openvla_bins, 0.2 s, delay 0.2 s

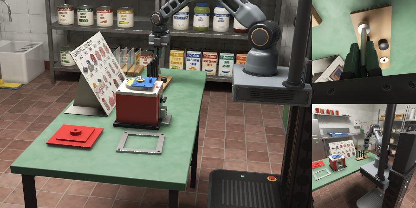R 14 -252 2214, -2 93 37, 97 11 -23, 11. Base. Camera 718, 2 -93 -37

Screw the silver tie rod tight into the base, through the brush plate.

128 90 109 128 125 127 0 128 128 128
